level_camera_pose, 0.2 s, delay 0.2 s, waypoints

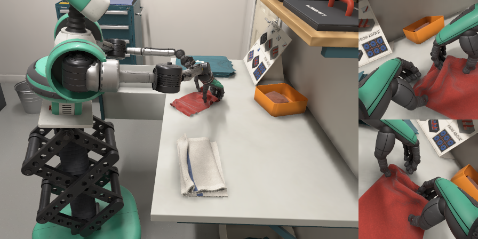R 165 702 1389, -5 100 7, 73 -1 68, 47, tips 15 16 124, 21 77 125, 4 77 125, -13 78 122, -27 80 109. L 151 696 1489, 17 93 -33, -98 19 1, 46, tips 15 -16 124, 21 -78 126, 4 -77 125, -12 -77 122, -27 -80 109. Base. Camera 1520, 1 51 86, 100 -2 0
R541675597495600507573499568047t500500500i500500500m500500500r500500500l500500500 L538674622517593467402519501046t500500500i500500500m500500500r500500500l500500500 B500500500

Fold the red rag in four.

R543676599495600507573499568046m500500501r499501501 L539674623518593467402519501046
